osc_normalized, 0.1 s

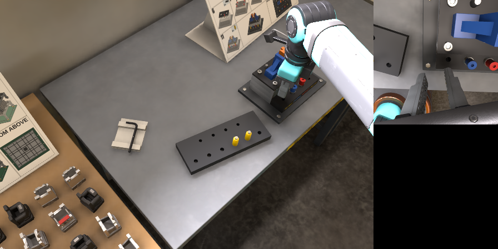R 547 -423 112, 0 -1 -100, 6 -100 1, 26. Camera 428 200 823, 32 -44 -84, -81 -59 0

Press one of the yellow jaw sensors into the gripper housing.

[0.020, 0.144, -0.007, 0.000, 0.000, 0.000, 0.52]
